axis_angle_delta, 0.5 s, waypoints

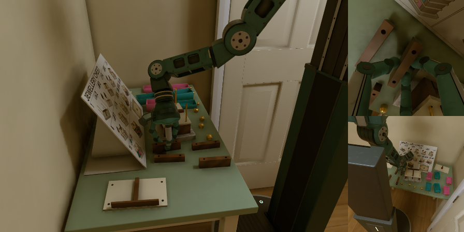R 464 -66 830, 0 0 -100, 1 -100 0, 23, tips 0 -22 153, 16 9 153, -17 10 153. Base. Camera 592 627 1331, -19 -85 -49, -97 23 -1

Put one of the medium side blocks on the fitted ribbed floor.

position: 0.0 0.0 0.0; gripper: 0.0; thumb: 0.0 2.8 -1.5; index: -2.9 -1.6 -2.2; middle: 3.2 -1.9 -2.3
base: 0.0 0.0 0.0
